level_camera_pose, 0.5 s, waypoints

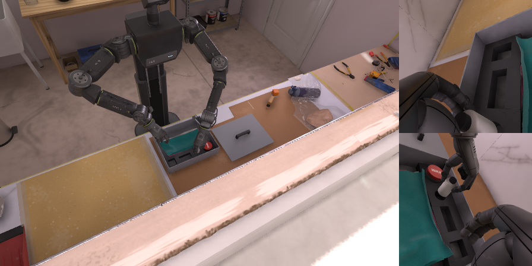R -132 1095 698, 0 100 0, 91 0 -42, 53, tips 13 7 104, 20 72 105, 5 72 105, -8 34 55, -18 32 50. L 68 1161 689, 0 100 0, 37 0 93, 25, tips 13 -19 105, 20 -56 106, 6 -57 105, -9 -36 47, -18 -35 42. Base. Camera 1248, 6 83 56, 100 -7 0
R467774425500600500591500458053t500500500i500500500m500500500r500500500l500500500 L517790422500600500537500593025t500500500i500500500m500500500r500500500l500500500 B500500500

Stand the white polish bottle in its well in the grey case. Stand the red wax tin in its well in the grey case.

R467774425500600500591500458052r500500499 L517793422500600500537500593010t501481495i498511497m499510496r500501500
